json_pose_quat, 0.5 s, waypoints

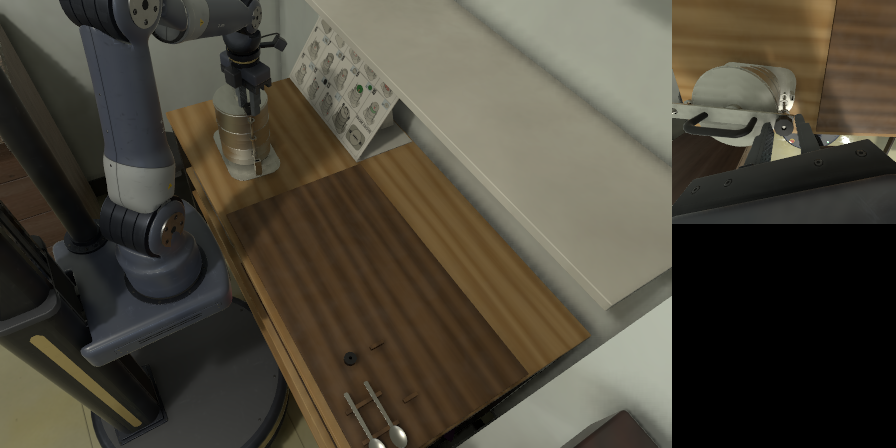R 363 242 214, 0 1 -100, 31 -95 -1, 33. Base. Camera 69 -564 907, 35 48 -80, 86 -51 7
{"arm": {"position": [0.363, 0.242, 0.214], "rotation": [0.005, -0.987, -0.158, -0.001], "gripper": 0.033}, "base": [0.000, 0.000, 0.000]}

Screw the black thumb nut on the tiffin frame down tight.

{"arm": {"rotation": [0.004, -0.989, -0.150, 0.001], "gripper": 0.000}}
